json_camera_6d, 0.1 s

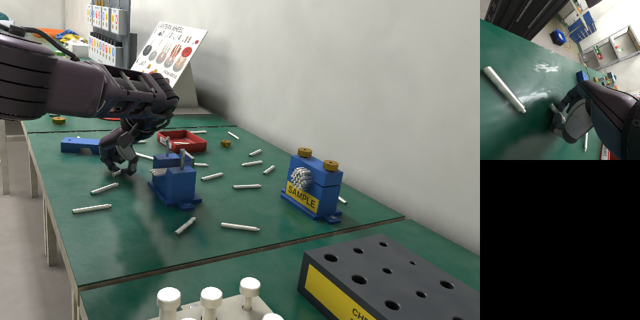R -234 27 813, 0 85 53, -89 -24 38, 0, tips 15 28 90, 16 44 91, 6 36 59, -8 34 53, -18 33 48. Base. Camera 312, 11 -94 -32
{"arm": {"position": [-0.234, 0.027, 0.813], "rotation": [-0.448, 0.479, -0.755, -0.894, -0.237, 0.381], "gripper": 0.000, "thumb": [0.015, 0.028, 0.090], "index": [0.016, 0.044, 0.091], "middle": [0.006, 0.036, 0.059], "ring": [-0.008, 0.034, 0.053], "little": [-0.018, 0.033, 0.048]}, "base": [0.000, 0.000, 0.000]}

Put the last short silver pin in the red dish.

{"arm": {"position": [-0.228, 0.005, 0.810], "rotation": [-0.456, 0.477, -0.751, -0.890, -0.240, 0.388], "gripper": 0.000, "thumb": [0.017, 0.047, 0.079], "index": [0.020, 0.028, 0.080], "middle": [0.006, 0.036, 0.057], "ring": [-0.009, 0.034, 0.052], "little": [-0.017, 0.033, 0.046]}, "base": [0.000, 0.000, 0.000]}
